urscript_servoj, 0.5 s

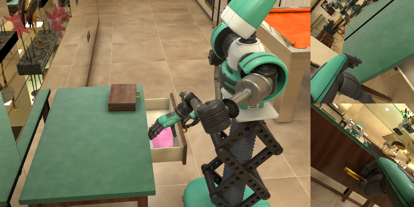R joints -2 54 -84 91 -87 -79 143, 224 -251 689, 67 1 -74, 74 0 67, 0, tips 15 43 123, 21 53 122, 5 53 122, -12 56 120, -28 59 109. L joints 89 42 -118 131 21 -82 111, 391 88 902, 13 1 -99, -99 -8 -13, 96, tips 15 12 123, 21 -105 124, 4 -106 126, -13 -106 121, -28 -104 102. Torso joints 316. Base. Camera 531 1254 1806, -8 -84 -53, -100 9 0
servoj([-0.0422, 0.9480, -1.4667, 1.5956, -1.5164, -1.3864, 2.4884]) # right
rq_move(255) # right
set_thumb([0.015, 0.043, 0.123]) # right
set_index([0.021, 0.053, 0.122]) # right
set_middle([0.005, 0.053, 0.122]) # right
set_ring([-0.012, 0.056, 0.120]) # right
set_little([-0.028, 0.059, 0.109]) # right
servoj([1.5501, 0.7360, -2.0595, 2.2943, 0.3729, -1.4266, 1.9341]) # left
rq_move(0) # left
set_thumb([0.015, 0.012, 0.123]) # left
set_index([0.021, -0.105, 0.124]) # left
set_middle([0.004, -0.106, 0.126]) # left
set_ring([-0.013, -0.106, 0.121]) # left
set_little([-0.028, -0.104, 0.102]) # left
set_torso([0.316])
set_base([0.000, 0.000, 0.0000])

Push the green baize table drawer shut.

servoj([0.0395, 0.8964, -1.4136, 1.5182, -1.5262, -1.3376, 2.5123]) # right
set_thumb([0.020, 0.073, 0.107]) # right
set_index([0.020, 0.045, 0.119]) # right
set_middle([0.005, 0.052, 0.121]) # right
set_ring([-0.012, 0.054, 0.120]) # right
set_little([-0.027, 0.057, 0.109]) # right
servoj([1.5491, 0.7370, -2.0605, 2.2915, 0.3721, -1.4226, 1.9335]) # left
set_index([0.021, -0.106, 0.124]) # left
set_little([-0.028, -0.104, 0.103]) # left
